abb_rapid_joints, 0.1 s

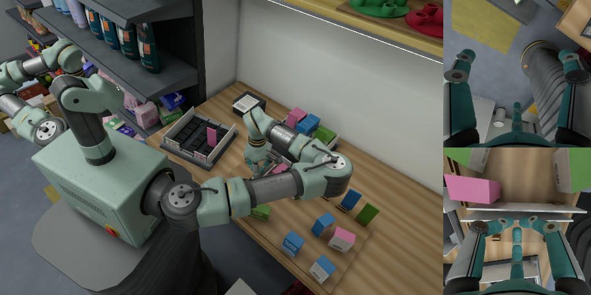R joints 95 52 -101 124 -127 109 79, 402 -264 93, -2 -12 -99, -73 68 -7, 11, tips 0 -15 145, 11 7 144, -11 6 144. L joints 110 89 -87 136 -122 134 -48, 272 400 205, 0 0 -100, 68 -74 0, 142, tips 0 82 147, 71 -41 147, -71 -41 147. Torso joints 381. Base. Camera -200 -450 929, 57 32 -75, 50 -87 1
T_ROB_R: MoveAbsJ [95.5,52.2,-100.7,123.5,-127.0,109.3,79.5], vmax, fine, tool0;
T_ROB_R: g_MoveTo 10.9;
T_ROB_R: Set_thumb [0.0,-15.4,145.3];
T_ROB_R: Set_index [10.8,6.6,144.2];
T_ROB_R: Set_middle [-10.7,6.1,144.3];
T_ROB_L: MoveAbsJ [110.3,89.2,-87.2,135.9,-122.4,133.5,-47.7], vmax, fine, tool0;
T_ROB_L: g_MoveTo 142.1;
T_ROB_L: Set_thumb [0.0,81.9,146.6];
T_ROB_L: Set_index [71.1,-41.1,146.5];
T_ROB_L: Set_middle [-71.1,-41.1,146.5];
Set_torso [381.4];
Set_base [0.0,0.0,0.0];

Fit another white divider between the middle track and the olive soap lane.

T_ROB_R: MoveAbsJ [94.0,52.0,-101.0,122.6,-127.5,108.3,79.4], vmax, fine, tool0;
T_ROB_R: g_MoveTo 19.3;
T_ROB_R: Set_thumb [0.0,-17.6,146.2];
T_ROB_R: Set_index [15.6,8.8,146.3];
T_ROB_R: Set_middle [-15.5,8.9,146.5];
T_ROB_L: Set_thumb [0.0,82.0,146.6];
Set_base [0.1,0.1,0.0];
